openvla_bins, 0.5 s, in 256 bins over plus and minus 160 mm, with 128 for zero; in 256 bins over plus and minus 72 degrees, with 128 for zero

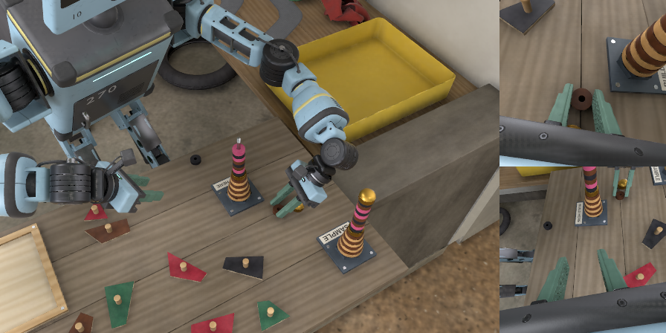R -215 48 1044, 51 8 86, 68 58 -45, 41. L 73 103 1219, -66 64 40, -36 -73 58, 28. Base. Camera 1033, 1 -63 -78

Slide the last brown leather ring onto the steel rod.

128 128 128 128 128 128 96 122 83 88 128 125 125 45 128 128 128
